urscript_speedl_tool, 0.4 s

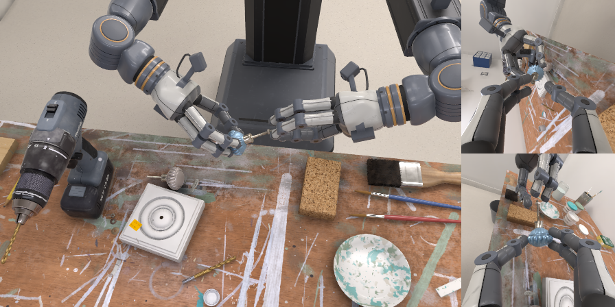R -27 533 364, 76 46 -46, -23 -48 -85, 30, tips 0 -24 144, 12 24 146, -12 23 146. L 56 511 360, -93 37 3, 37 91 20, 20, tips 0 19 146, 12 -18 147, -12 -18 147. Camera 660, -5 85 53, 100 6 0

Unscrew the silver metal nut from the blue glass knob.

speedl(in_tool([0.000, 0.000, 0.000, 0.00, 0.00, 0.00]), a=5) # right
rq_move(224) # right
set_thumb([0.000, 0.000, 0.000]) # right
set_index([0.000, 0.000, 0.000]) # right
set_middle([0.000, 0.000, 0.000]) # right
speedl(in_tool([0.001, 0.002, 0.015, -0.13, -0.06, 2.00]), a=5) # left
rq_move(214) # left
set_thumb([0.000, 0.000, 0.000]) # left
set_index([0.000, 0.000, 0.000]) # left
set_middle([0.000, 0.000, 0.000]) # left
